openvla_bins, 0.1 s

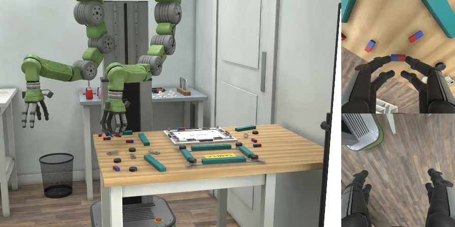R -604 34 1969, 1 98 21, -16 21 -96, 126, tips 18 -74 147, 18 74 147, -18 74 147, -18 -74 147. L -243 84 1852, -7 99 11, 80 12 -59, 28, tips 18 22 146, 18 -22 146, -18 -15 144, -18 14 144. Base. Camera 509, 0 -98 -20

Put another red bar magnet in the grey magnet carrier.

128 128 128 128 128 128 255 128 128 128 128 128 128 128 128 128 128 128 128 146 123 131 128 141 131 26 128 126 128 128 129 127 128 128 128 128 127 129 128 128 128
